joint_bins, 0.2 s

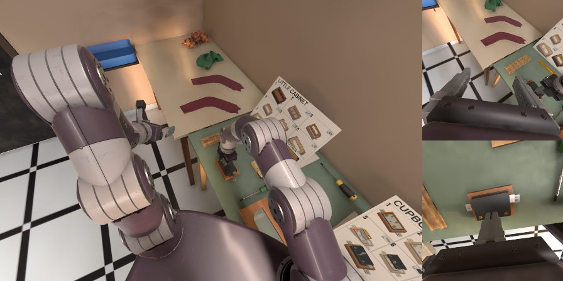R joints -36 66 6 74 0 34 -97, 460 99 79, 1 0 -100, -73 -68 -1, 3. L joints 44 7 18 137 129 37 13, 396 366 311, 75 7 -66, 5 -100 -5, 94. Torso joints 799. Base. Camera 12 25 866, 56 19 -81, 32 -95 0

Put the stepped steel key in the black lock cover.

128 130 128 127 128 127 128 1 128 128 128 128 128 128 128 255 128 128 128 128
